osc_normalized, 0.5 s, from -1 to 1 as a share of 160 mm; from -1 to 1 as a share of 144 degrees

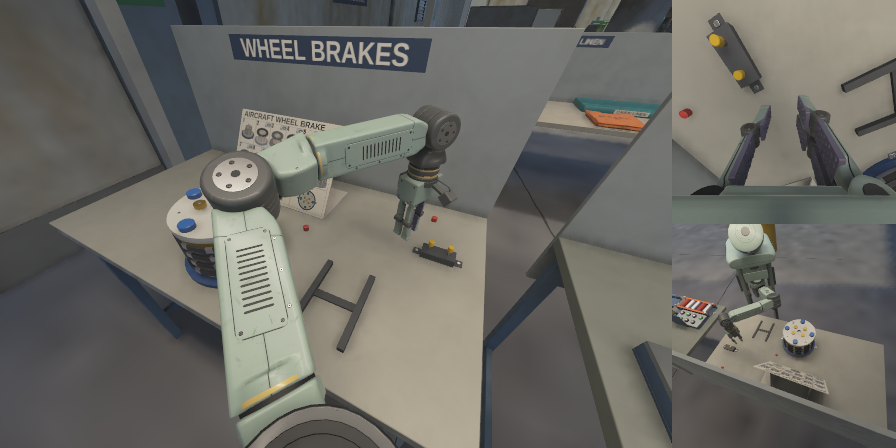R 673 -256 111, -1 0 -100, -47 88 1, 33. Base. Head -8 40. Camera 240 -11 509, 76 -10 -64, -13 -99 0

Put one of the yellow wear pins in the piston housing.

[-0.004, -0.443, -0.144, 0.001, -0.003, 0.016, 0.44, 0.000, -0.002, 0.000, 0.000, 0.000]
